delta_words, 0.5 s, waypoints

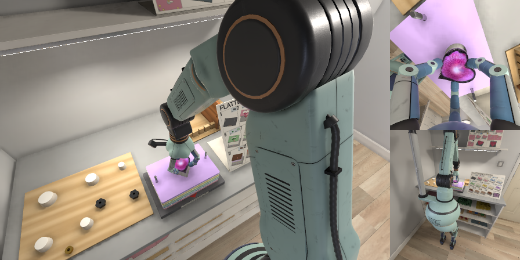R -50 575 379, -1 100 1, 50 0 86, 52, tips 0 -35 146, 29 17 146, -29 16 147. Base. Head -27 46. Camera 1561, 0 72 69, 100 0 0

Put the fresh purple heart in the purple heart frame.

R right 2 down 12 away 1 tipright 1 close 15t500505499i490496497m509496498 B500500500 E500501
